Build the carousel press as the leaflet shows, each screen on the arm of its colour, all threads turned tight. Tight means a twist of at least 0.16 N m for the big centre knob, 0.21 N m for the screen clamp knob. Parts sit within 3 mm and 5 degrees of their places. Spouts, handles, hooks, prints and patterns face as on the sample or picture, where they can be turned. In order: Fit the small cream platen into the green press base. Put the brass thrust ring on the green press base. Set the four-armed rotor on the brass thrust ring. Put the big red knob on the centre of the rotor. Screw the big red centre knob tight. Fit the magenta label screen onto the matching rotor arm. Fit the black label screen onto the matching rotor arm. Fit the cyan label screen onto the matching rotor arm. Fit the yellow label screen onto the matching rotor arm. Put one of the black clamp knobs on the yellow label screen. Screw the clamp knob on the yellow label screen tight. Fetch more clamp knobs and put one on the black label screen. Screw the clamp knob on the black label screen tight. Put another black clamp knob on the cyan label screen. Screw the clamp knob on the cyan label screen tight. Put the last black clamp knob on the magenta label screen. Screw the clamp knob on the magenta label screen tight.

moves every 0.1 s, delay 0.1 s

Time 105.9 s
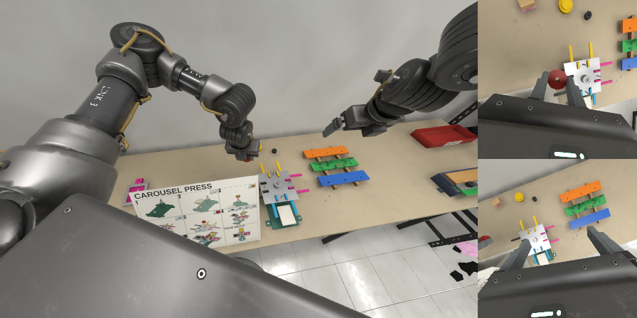C552 R577586339506589545600492502110e619511271 L511627346518594530596491472034e453537348 E520552

L559501484503512506500e569486478
L555503486503511505500e560493477
L543511488503509504500e546508482
L529519492502507502500e532517488
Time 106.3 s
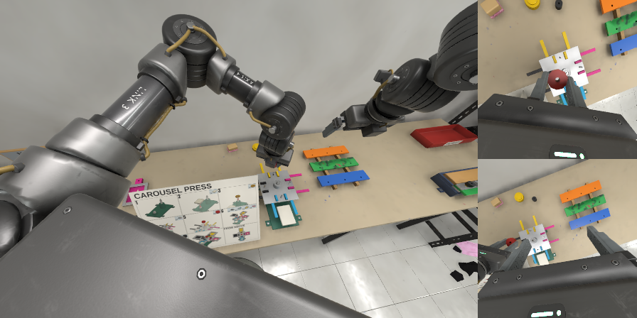C552 R577586339506589545600492502110e619511271 L535628340515594532590500456034e478535339 E520552

L514528496501504501500e518523495
L505534499e508529500
L500536500e503532502
L499535500e502532502
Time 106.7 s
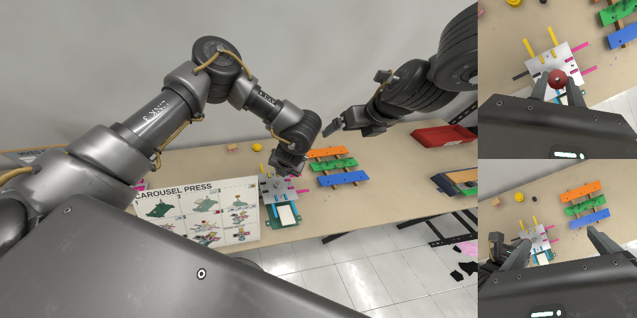C552 R577586339506589545600492502110e619511271 L541639338514594532588503452034e483543338 E520552

L499530500e503525501
L500523500
L500513500
hold
